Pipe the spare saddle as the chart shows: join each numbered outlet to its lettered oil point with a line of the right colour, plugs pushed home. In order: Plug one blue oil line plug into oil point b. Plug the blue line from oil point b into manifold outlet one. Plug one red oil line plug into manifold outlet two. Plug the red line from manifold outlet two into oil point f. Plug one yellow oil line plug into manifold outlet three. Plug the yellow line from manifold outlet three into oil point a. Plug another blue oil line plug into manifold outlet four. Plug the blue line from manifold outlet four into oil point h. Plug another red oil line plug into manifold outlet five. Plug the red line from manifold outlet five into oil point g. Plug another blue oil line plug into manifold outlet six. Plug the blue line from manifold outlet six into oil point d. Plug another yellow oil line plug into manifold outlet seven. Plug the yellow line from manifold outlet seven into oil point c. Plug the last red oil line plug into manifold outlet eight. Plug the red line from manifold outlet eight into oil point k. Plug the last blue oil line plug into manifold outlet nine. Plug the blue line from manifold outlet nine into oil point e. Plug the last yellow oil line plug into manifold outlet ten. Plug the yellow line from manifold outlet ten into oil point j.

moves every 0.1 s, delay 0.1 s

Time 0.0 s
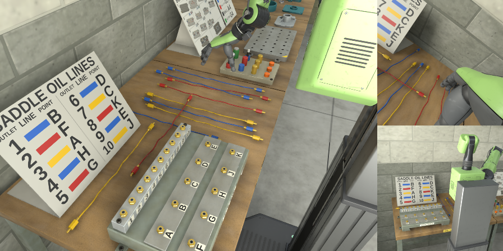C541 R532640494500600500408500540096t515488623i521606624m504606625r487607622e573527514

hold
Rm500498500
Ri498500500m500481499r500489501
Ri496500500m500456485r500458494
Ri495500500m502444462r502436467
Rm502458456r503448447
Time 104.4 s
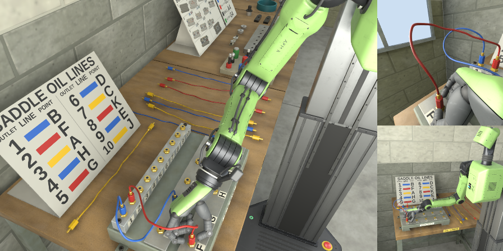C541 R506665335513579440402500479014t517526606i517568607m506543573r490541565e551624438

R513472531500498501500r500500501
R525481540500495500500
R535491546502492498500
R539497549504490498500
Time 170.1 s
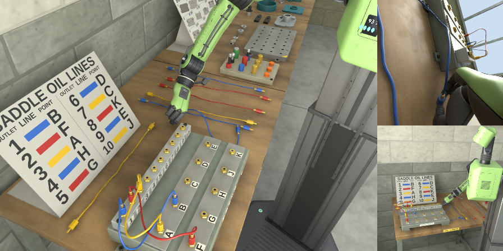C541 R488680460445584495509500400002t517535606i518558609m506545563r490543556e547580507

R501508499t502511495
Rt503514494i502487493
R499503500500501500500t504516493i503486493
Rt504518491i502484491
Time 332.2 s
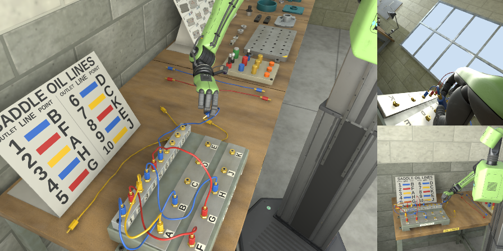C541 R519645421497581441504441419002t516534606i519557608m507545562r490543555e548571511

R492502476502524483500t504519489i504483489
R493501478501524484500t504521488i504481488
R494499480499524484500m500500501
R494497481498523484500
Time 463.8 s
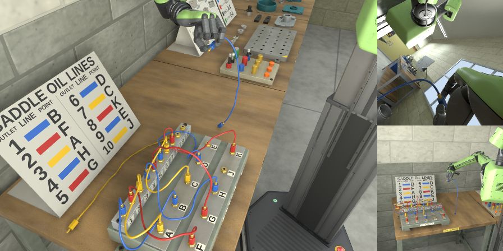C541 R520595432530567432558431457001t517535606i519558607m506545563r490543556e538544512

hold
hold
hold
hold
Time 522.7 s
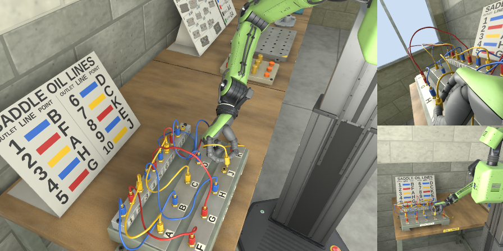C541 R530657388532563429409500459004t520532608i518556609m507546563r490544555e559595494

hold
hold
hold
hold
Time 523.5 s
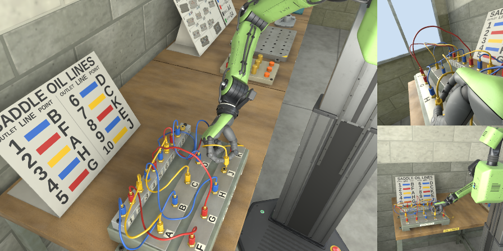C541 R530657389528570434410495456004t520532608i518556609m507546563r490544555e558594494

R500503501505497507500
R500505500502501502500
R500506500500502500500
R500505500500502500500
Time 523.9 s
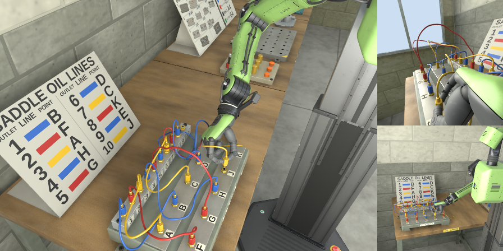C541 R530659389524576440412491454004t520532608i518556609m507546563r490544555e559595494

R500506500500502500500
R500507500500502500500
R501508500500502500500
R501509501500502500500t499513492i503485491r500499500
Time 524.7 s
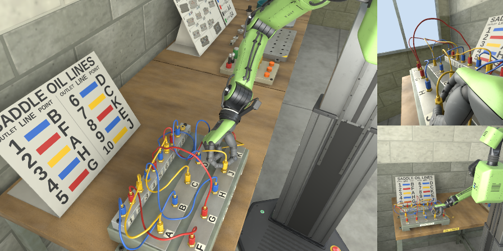C541 R530664389521575438410490458003t521532607i518556609m507546563r490543555e565600492

R500510503t499523486i505476483
R500508503i505476482
hold
hold
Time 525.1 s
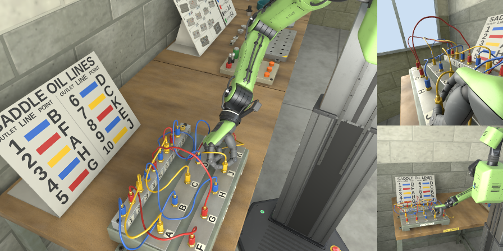C541 R530665389520575437410490459003t521532607i519556609m507546563r490543555e566601492

R500506502
R500504501
R500501500
R500500500
R500504501
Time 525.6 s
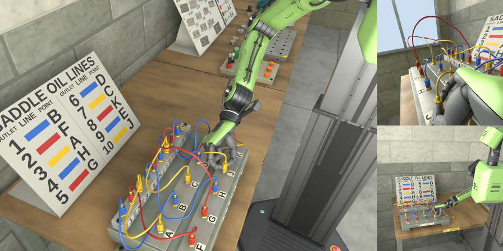C541 R530665389520576438409490459003t521532607i519556610m507546563r490543555e566601492

R500507502500501500500
R500508502
hold
R500507502
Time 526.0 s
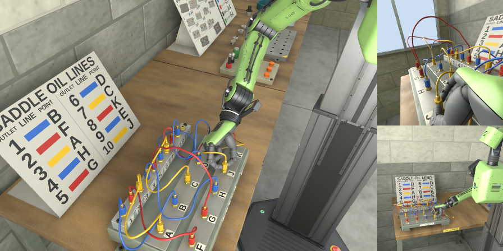C541 R530665389520576438409490459003t521532607i519556610m507546563r490543555e567602491

R500505501
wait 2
Rt500522487i505477483m500499500
Rt499516490i504484488m500499502r500499503
Rt497504496i501499495m500499506r500499505
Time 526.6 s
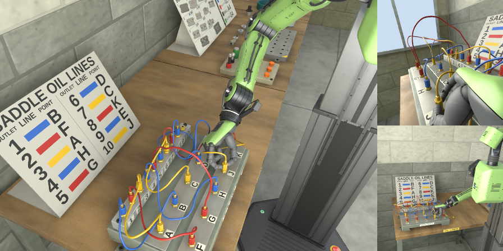C541 R530665389520576438409490459003t521532607i519556610m507546563r490543555e567602492

Rt496495500i499510498m500499510r500496507
Rt496493501i499512498r500497507
Rt496491502i498512500m500500506r500499506
Rt498496500i499505501
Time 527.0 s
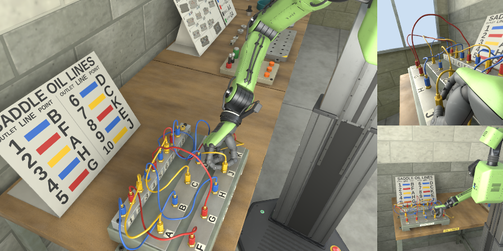C541 R530666389520576438409491459009t518529607i518564607m507544572r490539562e567602491

Rt500500499i500500501r500501502
R500498500r500501502
R498489503501498498500r500500501
R497479506503497496500
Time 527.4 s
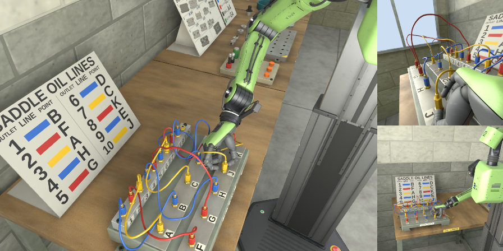C541 R530666390520576438409491459015t517526607i517568608m507544574r490540566e567602492

R497472507507497494500r500500499
R497470506510498494500
R499470505513500495500
R502470504514502496500
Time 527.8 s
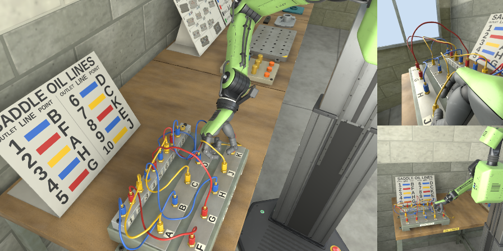C541 R529655393528580447410501455014t517526606i518566608m507544574r490540566e549586495

R504473502512503498500
R504477501509503500500i500502498
R502484500
R500491498501501502500m499499500
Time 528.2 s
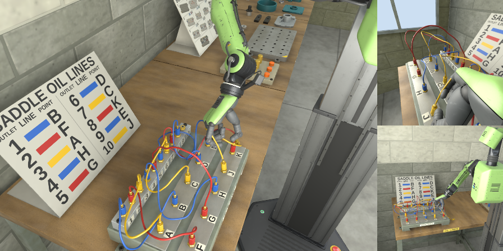C541 R531646396530587461409513460014t517526606i517566609m507544574r490540566e528566489

hold
Ri500502499
hold
hold
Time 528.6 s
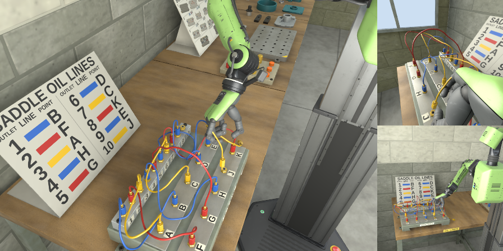C541 R531644395529588462409513461014t517526606i517569607m506543574r490540566e526564487

hold
hold
Ri500499500m501500500
Rm501501500
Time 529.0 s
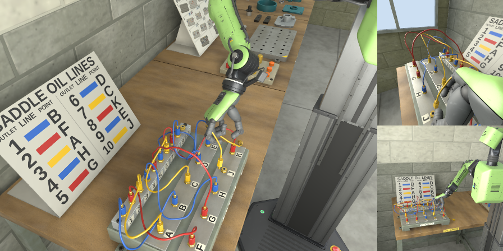C541 R531644395528588462409512461014t517526606i517569607m506543574r490540566e527565488

Ri500499501
hold
hold
hold
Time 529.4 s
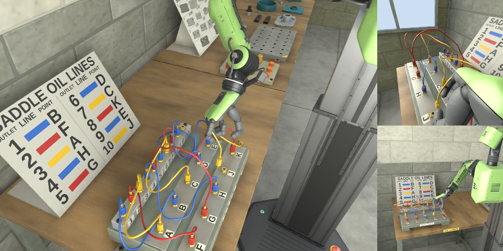C541 R531644395528588462409512461015t517526606i517568608m507544574r490540566e527565488

Ri500499500
hold
Rm499500501
hold
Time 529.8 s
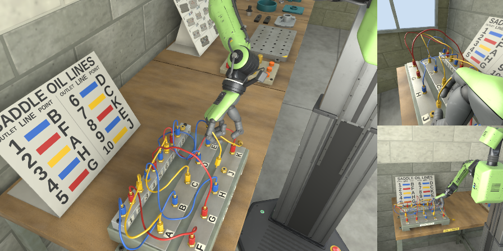C541 R531644395528588462409512461014t517526606i517568608m507544574r490540566e527565488

hold
hold
hold
hold
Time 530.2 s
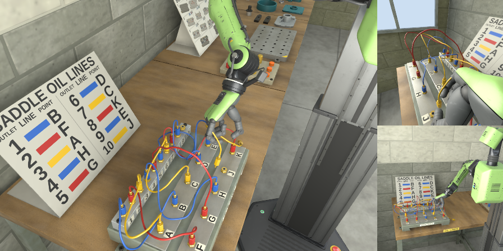C541 R531644395528588462409512461014t517526606i517567608m506544575r490540566e527565488

hold
hold
Rm501500500
hold
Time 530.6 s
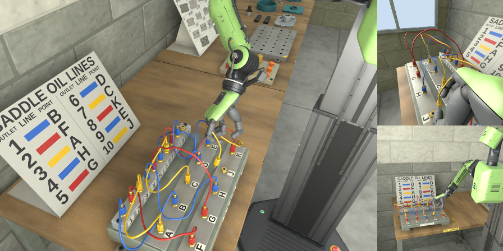C541 R531644395528588462409512461014t517526606i517567608m506544575r490540566e527565488

Rm501499499
hold
hold
Rm499500500
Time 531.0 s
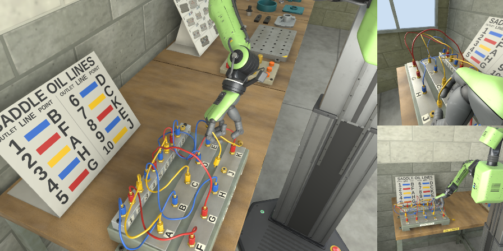C541 R531644395528588462409512461014t517526606i517567608m507543574r490540566e527565488

R504495496500496499500
R511486489501489498500
R517481485502482499500m500501500
R520482483503476501500
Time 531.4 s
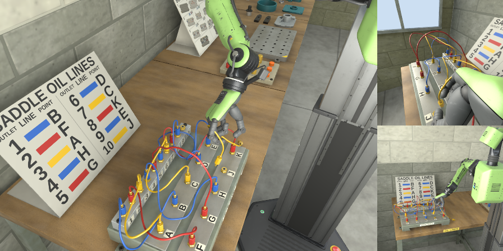C541 R533641393532588464412513454014t517526606i517567608m506543574r490540566e521559483

R519485485504474503500m500501501
R517488488504473504500i499500499
R515491491503473505500
R513493494503473506500
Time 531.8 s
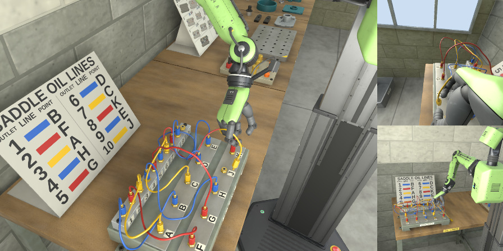C541 R541635388538591483434514426014t517526606i517567608m506544574r490540566e509543465

R512494496502474506500i499500500
R511495497502474506500
R510495499501474507500
R510495500501474507500
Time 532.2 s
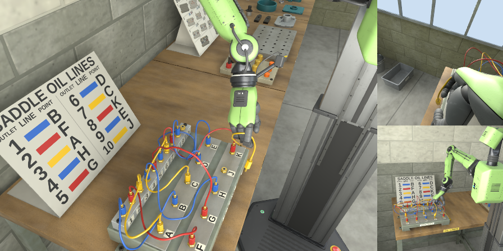C541 R546632387533594500466512407014t517526606i517568607m506544575r490540566e505532451

R510496501500474507500
R509496501499474507500
R508496501499474507500
R507496501498473506500
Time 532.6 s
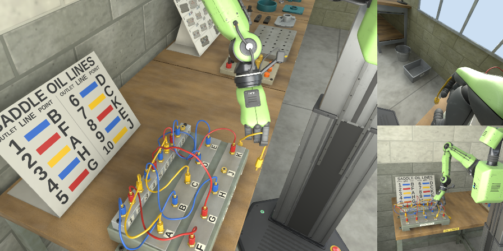C541 R550631388521597511503511401014t517526606i517568607m506544575r490540566e505526441

R507496501498473506500
R507496501497474506500m500499500
R506496501496477505500
R504497501496481504500
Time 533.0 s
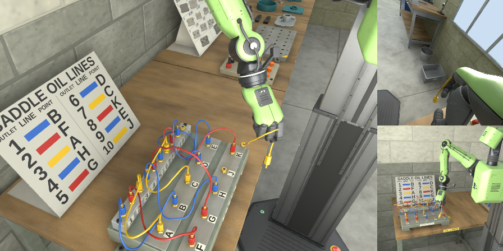C541 R552629388506599513541510409014t517526606i517568607m506544575r490540566e506520433

R503497502498487503500i500499501m500500499
R501499501499493501500
R501500500
hold
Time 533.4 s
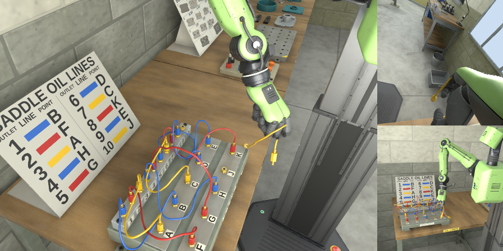C541 R553628389499600510558508419014t517526606i517567608m506543574r490540566e506518430

hold
Ri500500499
Rm500501501
B500500497
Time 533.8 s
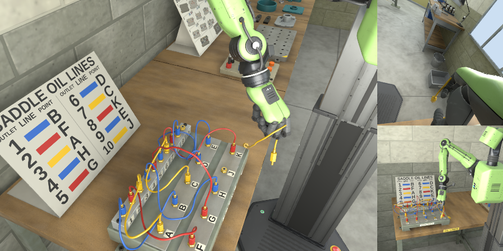C541 R553628389500600510558508419014t517526606i517567608m506543574r490540566e506518430

B500500486
B500500470
B500500454
R500500502500501500500 B500500442
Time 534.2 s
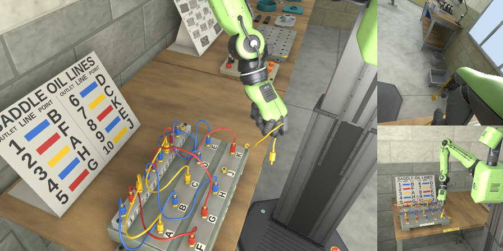C541 R552628392500599510555508417014t517526606i517567608m506544574r490540566e507518436

B500500434
B500500431
B500500431
B500500435
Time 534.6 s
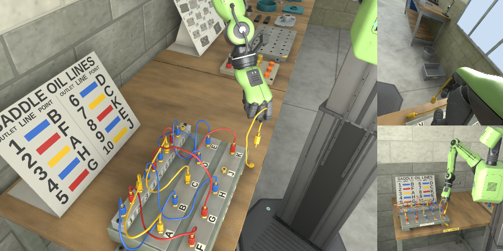C541 R547628408502599510538508408014t517526606i517567608m506544574r490540566e511519459

B500500444
B500500457
B500500472
hold
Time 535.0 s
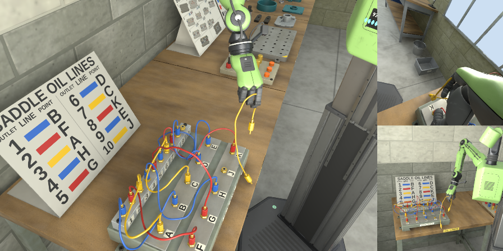C541 R546628422504600509522508403014t517526606i517567608m506544575r490540566e519519479

hold
hold
B500500499
hold
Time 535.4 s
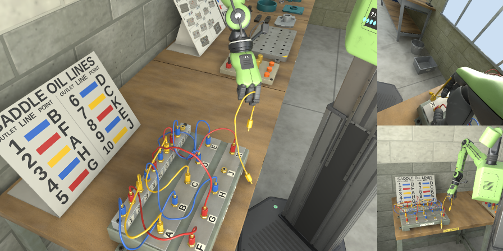C541 R546628424504599509520508402014t517526606i517567608m506544575r490540566e520519481

hold
hold
hold
hold
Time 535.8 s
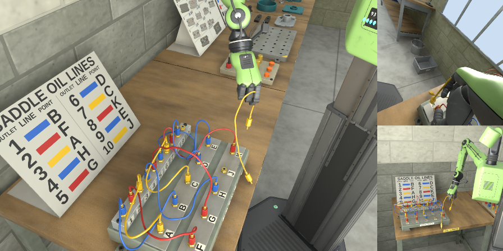C541 R546628424504599509519508402014t517526606i517567608m506544575r490540566e521519481

hold
hold
hold
hold
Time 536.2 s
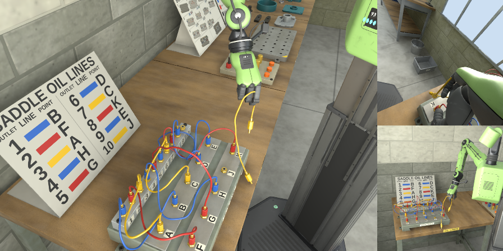C541 R546628424504599509519508402014t517526606i517567608m506544575r490540566e521519481

hold
R501502501499490498500
R501503504497480496500
R498503506495475494500
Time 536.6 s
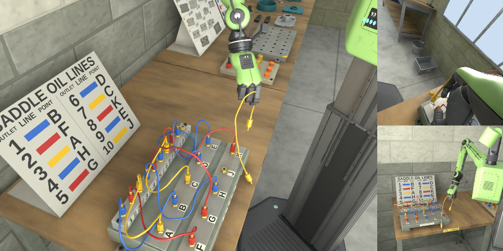C541 R546628424504599509525508403014t517526606i517567608m506544575r490540566e520518481

R493501508493474493500
R486500511492475492500
R480499514492479492500
R473499519492485491500
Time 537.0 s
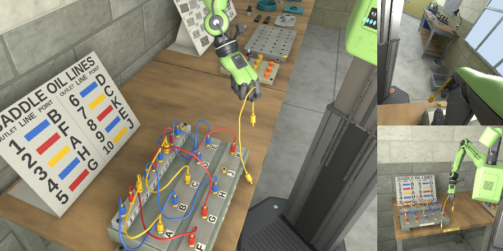C541 R544629428512599502559495419014t517526606i517567608m506544575r490540566e519519477

R468499524492491490500
R466502530493499492500
R467506533495505495500
R468510532498509500500
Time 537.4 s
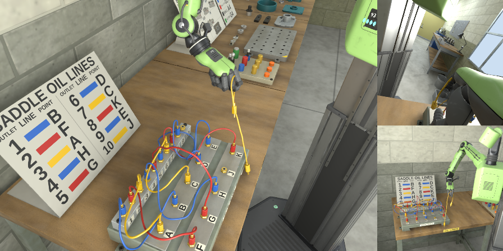C541 R531629437524597493567478430014t517526606i517567608m506544575r490540566e519525481

R468513529501511504500
R467514526503512506500
R468514526505514506500
R471517528506518506500
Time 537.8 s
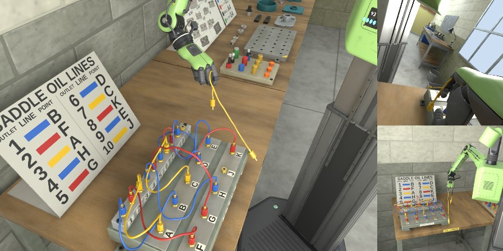C541 R517634450520597488557479420014t517526606i517567608m506544575r490540566e522531491

R475519530506522505500
R478519527506526505500
R479518522507528505500
R479517518507528505500
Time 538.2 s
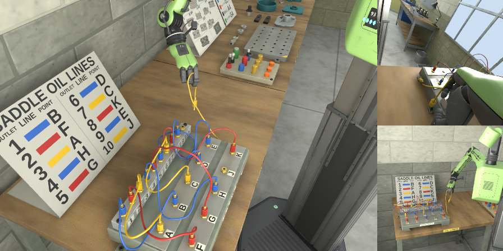C541 R505641462509599492530490405014t517526606i517567608m506544575r490540566e528537501

R479516518506528505500
R482516518504529505500
R485515516502529505500
R490514513500529504500
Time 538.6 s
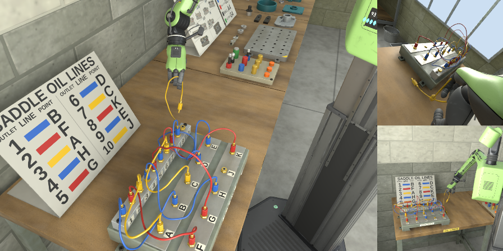C541 R496648471501600499488499401014t517526606i517567608m506544575r490540566e535542509

R493514510499529504500
R497514507498529503500
R500514505497529502500
R503516507497529500500
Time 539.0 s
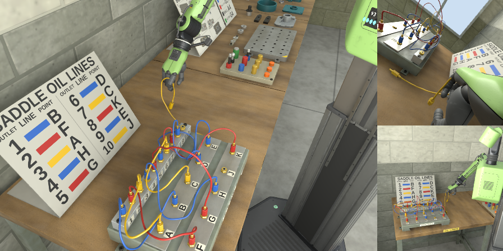C541 R493654476495600499447497415014t517526606i517567608m506544575r490540566e545550518

R505517510498529499500
R508518515498529498500
R510518518498529498500
R513518520499529497500
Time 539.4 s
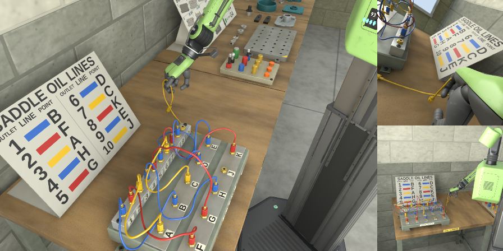C541 R495662480496600497416495445014t517526606i517567608m506544575r490540566e555559523

R514517521499529497500
R514516521499529497500
R514515521498528497500
R513512519499525498500
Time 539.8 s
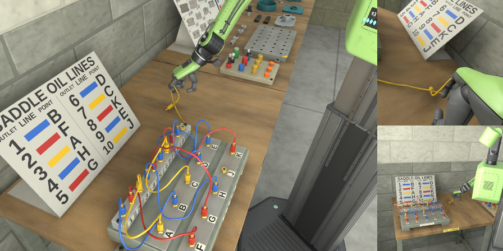C541 R501669489499600496401498486014t517526606i517567608m506544575r490540566e565567526

R510509516500520499500
R506504509500511500500
R502501503500504500500
hold
